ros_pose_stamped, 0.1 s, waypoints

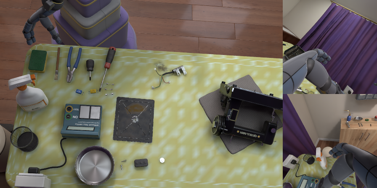R 343 -418 375, 59 -32 -75, -75 -57 -34, 83, tips 17 -11 104, 26 92 107, 7 92 107. L 414 105 326, 0 -100 -4, -97 1 -22, 83, tips 17 11 104, 26 -92 107, 7 -92 107. Camera 884 -592 1302, -20 28 -94, 68 73 7
right_pose: {position: {x: 0.3434, y: -0.4184, z: 0.3753}, orientation: {x: -0.811, y: 0.464, z: -0.355, w: 0.009}}
right_gripper: {position: 0.0826}
right_thumb: {thumb_x: 0.0167, thumb_y: -0.0108, thumb_z: 0.1042}
right_index: {index_x: 0.0263, index_y: 0.0918, index_z: 0.1066}
right_middle: {middle_x: 0.0072, middle_y: 0.0918, middle_z: 0.1066}
left_pose: {position: {x: 0.4137, y: 0.1048, z: 0.3257}, orientation: {x: 0.451, y: -0.564, z: 0.542, w: 0.429}}
left_gripper: {position: 0.0826}
left_thumb: {thumb_x: 0.0167, thumb_y: 0.0108, thumb_z: 0.1042}
left_index: {index_x: 0.0263, index_y: -0.0917, index_z: 0.1066}
left_middle: {middle_x: 0.0072, middle_y: -0.0917, middle_z: 0.1066}

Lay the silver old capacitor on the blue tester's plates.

right_pose: {position: {x: 0.3429, y: -0.4173, z: 0.3752}, orientation: {x: -0.812, y: 0.464, z: -0.355, w: 0.009}}
right_gripper: {position: 0.0730}
right_thumb: {thumb_x: 0.0167, thumb_y: 0.0002, thumb_z: 0.1052}
right_index: {index_x: 0.0263, index_y: 0.0798, index_z: 0.1066}
right_middle: {middle_x: 0.0072, middle_y: 0.0798, middle_z: 0.1066}
left_pose: {position: {x: 0.4145, y: 0.1086, z: 0.3265}, orientation: {x: 0.451, y: -0.565, z: 0.542, w: 0.429}}
